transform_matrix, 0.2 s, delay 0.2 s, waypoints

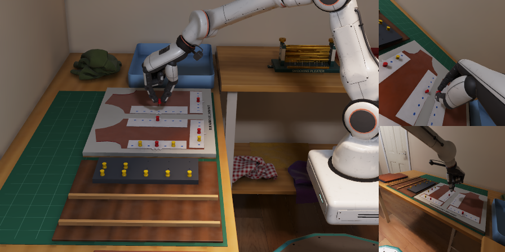R 663 -260 96, 3 -11 -99, 100 1 3, 0, tips 22 52 176, 23 79 178, 9 65 89, -14 61 79, -31 59 72. Base. Camera 562 1293 785, 0 -89 -46, -100 0 1
matrix: -0.002 0.999 0.035 0.663 0.993 0.006 -0.115 -0.260 -0.115 0.034 -0.993 0.096; gripper: 0.000; thumb: 0.022 0.052 0.176; index: 0.023 0.079 0.178; middle: 0.009 0.065 0.089; ring: -0.014 0.061 0.079; little: -0.031 0.059 0.072
base: 0.000 0.000 0.000

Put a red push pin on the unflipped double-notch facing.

matrix: 0.001 0.999 0.039 0.668 0.992 0.004 -0.124 -0.300 -0.124 0.039 -0.992 0.083; thumb: 0.023 0.069 0.170; index: 0.026 0.060 0.171; middle: 0.009 0.064 0.089; ring: -0.014 0.060 0.080; little: -0.030 0.059 0.073
base: 0.001 0.000 0.000
